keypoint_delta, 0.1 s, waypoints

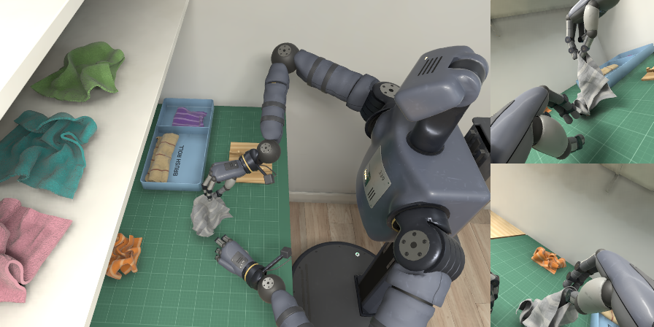R -99 896 596, -42 87 -26, -87 -47 -14, 0, tips 15 43 123, 23 55 125, 6 54 124, -10 43 56, -22 42 51. L -52 1001 477, -30 79 53, 70 57 -44, 24, tips 15 -27 125, 23 -67 125, 6 -66 126, -10 -41 66, -21 -39 60. Base. Camera 1840, 0 78 63, 100 0 0

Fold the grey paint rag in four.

R487478491506503507506505509t501507498i499496499m500496498r500499500l500500500 L484481481518503497526513499t500499500i500501501m500499500r500500500l500500500 B500500500
